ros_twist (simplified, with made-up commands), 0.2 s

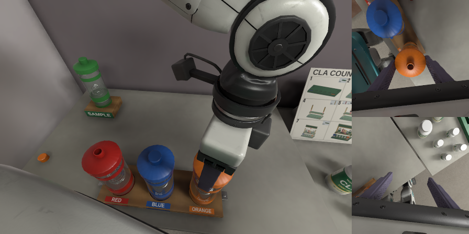R 368 -309 276, 0 0 -100, -50 -86 -1, 100. L 297 3 209, 0 0 -100, 99 -13 0, 82. Base. Head 21 48. Camera 144 28 509, 63 24 -74, 36 -93 0

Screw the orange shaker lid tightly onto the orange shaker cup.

right_twist: {linear: {x: 0.000, y: 0.000, z: 0.000}, angular: {x: 0.00, y: 0.00, z: 0.00}}
right_gripper: {position: 0.100}
left_twist: {linear: {x: 0.001, y: 0.002, z: -0.028}, angular: {x: 0.00, y: 0.00, z: 0.00}}
left_gripper: {position: 0.070}
cmd_vel: {linear: {x: 0.000, y: 0.000}, angular: {z: 0.00}}
head: {pan: 0.00, tilt: 0.00}
